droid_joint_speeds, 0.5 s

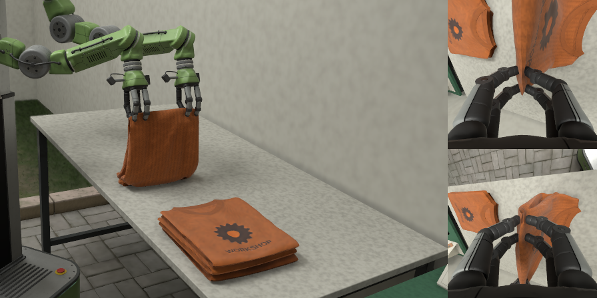R joints -28 10 50 54 113 130 12, 582 -21 259, 28 -22 -93, -74 57 -36, 5, tips 18 -9 147, 18 12 145, -18 10 146, -18 -11 147. L joints -2 24 48 32 45 -105 -2, 700 128 259, 28 -22 -93, -74 58 -36, 3, tips 18 7 146, 18 -12 146, -18 -8 147, -18 11 146. Torso joints 841. Base. Camera 1412 -1502 775, -31 89 -34, 93 36 8

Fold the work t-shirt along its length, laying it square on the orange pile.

[0.06, 0.07, -0.11, -0.04, 0.10, -0.10, 0.04, 1.00, 0.000, 0.000, 0.000, 0.000, 0.000, 0.000, 0.000, 0.000, 0.000, 0.000, 0.000, 0.000, -0.04, 0.17, -0.18, -0.10, -0.07, 0.12, -0.04, 1.00, 0.000, 0.000, 0.000, 0.000, 0.000, 0.000, 0.000, 0.000, 0.000, 0.000, 0.000, 0.000, 0.000, 0.000, 0.000, 0.000]
